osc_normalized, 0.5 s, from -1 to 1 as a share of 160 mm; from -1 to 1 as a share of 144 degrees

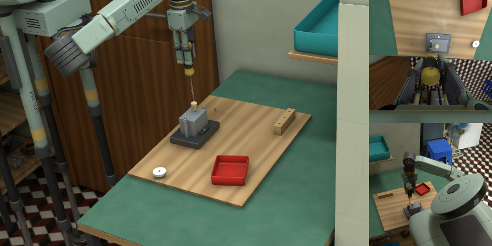R 609 40 259, 0 0 -100, 5 -100 0, 31. Base. Camera 1503 -1283 1008, -49 70 -52, 85 52 -11

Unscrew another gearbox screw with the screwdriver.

[0.003, -0.015, 0.001, 0.002, 0.000, 0.410, 1.00, 0.000, 0.000, 0.000]
